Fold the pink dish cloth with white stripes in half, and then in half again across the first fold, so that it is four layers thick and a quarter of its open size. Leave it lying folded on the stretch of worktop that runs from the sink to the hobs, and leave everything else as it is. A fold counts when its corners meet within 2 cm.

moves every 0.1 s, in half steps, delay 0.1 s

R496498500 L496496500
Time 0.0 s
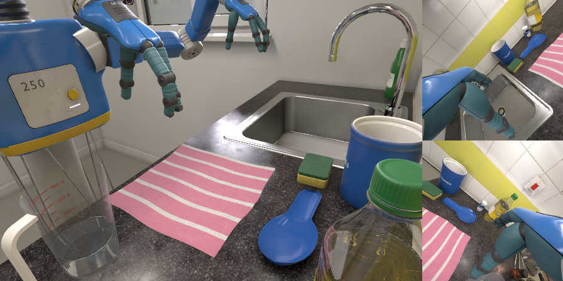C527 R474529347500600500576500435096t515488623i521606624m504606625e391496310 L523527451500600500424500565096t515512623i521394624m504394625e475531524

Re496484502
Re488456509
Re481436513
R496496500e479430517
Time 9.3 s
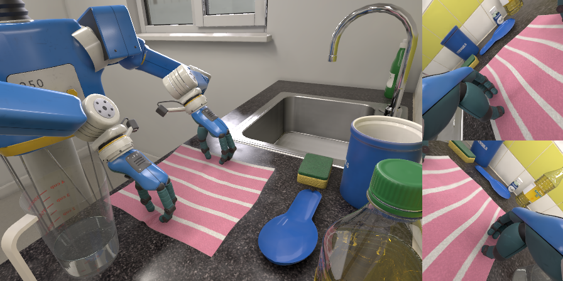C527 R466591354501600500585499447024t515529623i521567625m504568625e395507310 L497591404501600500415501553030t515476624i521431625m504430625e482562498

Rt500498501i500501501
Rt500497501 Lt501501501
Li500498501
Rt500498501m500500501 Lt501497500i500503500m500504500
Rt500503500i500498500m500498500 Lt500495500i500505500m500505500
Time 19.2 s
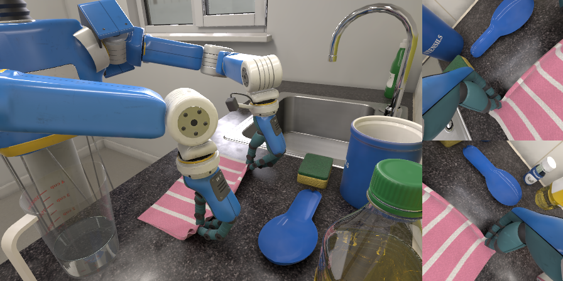C527 R490587340458587526574549454000t516543623i521556625m504554624e411512322 L520587388458587527427450546000t514462625i521450625m504452625e501538468

R443428532498500494500 L449426530498498496500
R443430532498500496500 L449430530498500496500
R443432532498500498500 L449432530498500496500e500468536
R441434535498500498500e463446488 L449434530498500496500e497464532
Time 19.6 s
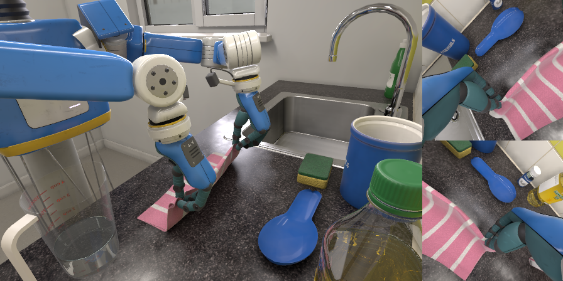C527 R480575346462589525576546453000t516543623i521556625m504554624e403503316 L512575394461589525425453547000t514462625i521450625m504452625e501533475

R445442534498500496500 L449440530498500496500
R449448530498500496500 L453448528
R459460524 L461460522498500498500
R469470517500500498500 L471470515
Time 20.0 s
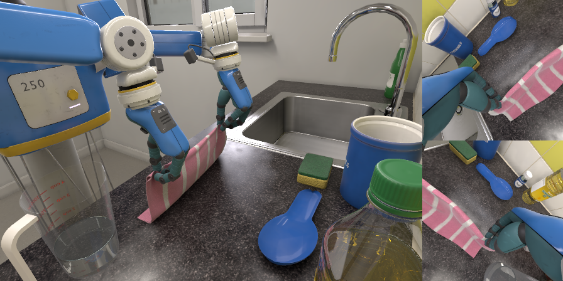C527 R471564352464590523577543452000t516543623i521556625m504554624e396493314 L503564399463590523424457548000t514462625i521450625m504452625e501527482

R482484509 L482482509
R490492504
hold
hold
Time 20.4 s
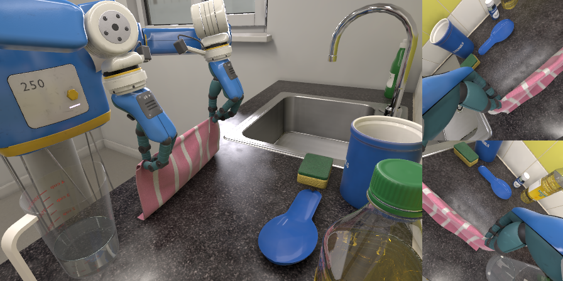C527 R467560355465591523577542452000t516543623i521556625m504554624e393490313 L499560401464590522423457548000t514462625i521450625m504452625e500525484

hold
hold
hold
hold
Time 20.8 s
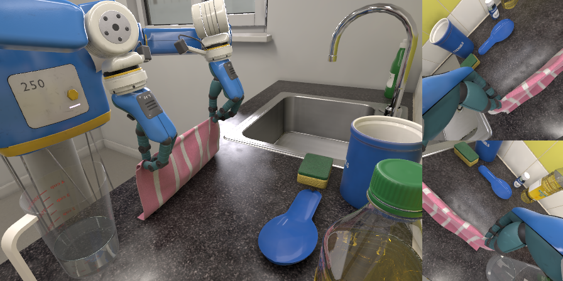C527 R467560355465591523577542452000t516543623i521556625m504554624e393491313 L499560401463590523424457548000t514462625i521450625m504452625e500525484

hold
R496492500 L496492500500500498500
R492486502 L494486500
R492482502 L494482502
R490482504 L492482502
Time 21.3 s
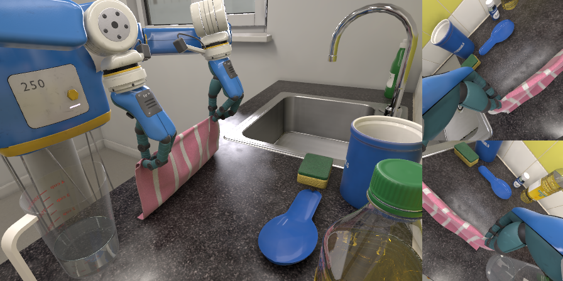C527 R466559355464591523577542452000t516543623i521556625m504554624e393490313 L499559401464591523423458548000t514462625i521450625m504452625e500525484

L494488502
hold
hold
hold
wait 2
